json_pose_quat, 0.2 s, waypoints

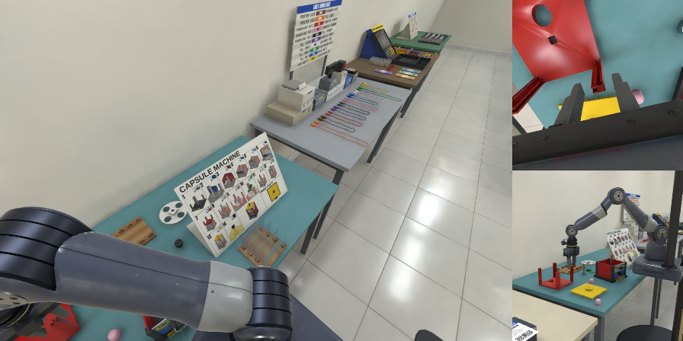R 482 368 875, 0 -1 -100, 4 -100 1, 42. Base. Camera -5 93 1560, 47 -54 -70, -75 -66 0
{"arm": {"position": [0.482, 0.368, 0.875], "rotation": [0.003, 1.000, 0.018, 0.001], "gripper": 0.042}, "base": [0.000, 0.000, 0.000]}

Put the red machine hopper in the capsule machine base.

{"arm": {"position": [0.482, 0.368, 0.862], "rotation": [0.003, 1.000, 0.018, 0.002]}}
